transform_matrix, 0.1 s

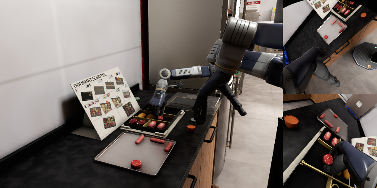R 410 -368 28, 0 -1 -100, 50 87 0, 28, tips 15 17 124, 15 77 125, 6 44 70, -10 41 63, -21 40 57. L 303 185 272, -30 22 -93, -76 53 37, 96, tips 15 12 123, 21 -106 124, 4 -106 125, -13 -107 122, -28 -104 102. Base. Camera 567 792 549, -5 -95 -31, -100 6 -3
right matrix: -0.866 0.500 0.004 0.410 0.500 0.866 -0.006 -0.368 -0.007 -0.003 -1.000 0.028; gripper: 0.028; thumb: 0.015 0.017 0.124; index: 0.015 0.077 0.125; middle: 0.006 0.044 0.070; ring: -0.010 0.041 0.063; little: -0.021 0.040 0.057
left matrix: -0.575 -0.760 -0.303 0.303 -0.818 0.531 0.220 0.185 -0.007 0.374 -0.927 0.272; gripper: 0.096; thumb: 0.015 0.012 0.123; index: 0.021 -0.106 0.124; middle: 0.004 -0.106 0.125; ring: -0.013 -0.107 0.122; little: -0.028 -0.104 0.102
base: 0.000 0.000 0.000

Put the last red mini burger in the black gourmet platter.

right matrix: -0.866 0.500 0.004 0.410 0.500 0.866 -0.006 -0.367 -0.007 -0.003 -1.000 0.031; gripper: 0.029; middle: 0.006 0.044 0.073; ring: -0.010 0.041 0.065; little: -0.021 0.039 0.058
left matrix: -0.575 -0.760 -0.303 0.303 -0.818 0.531 0.220 0.185 -0.007 0.375 -0.927 0.272
